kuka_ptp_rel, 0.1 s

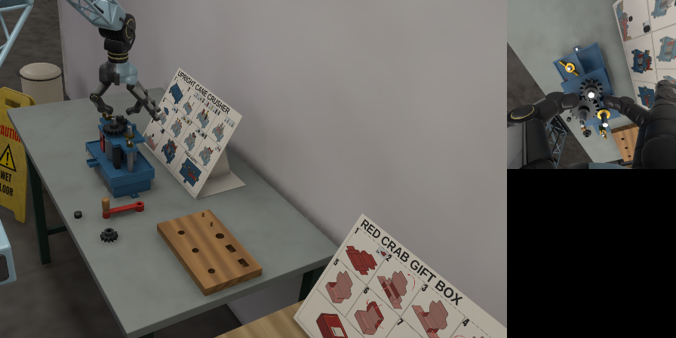R joints -50 54 -7 74 7 52 67, 628 592 209, 0 0 -100, 90 -43 0, 37, tips 0 -31 158, 30 115 165, 0 29 160, -30 114 165. Torso joints 596. Base. Camera 86 -879 973, 51 69 -52, 83 -54 10

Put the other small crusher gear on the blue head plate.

PTP_REL {A1 -0.05, A2 -2.14, A3 -0.40, A4 3.04, A5 0.22, A6 -0.86, A7 0.73}
GRIP(37.5)
SET_ring({ring_x 0.0, ring_y 1.0, ring_z -1.2})
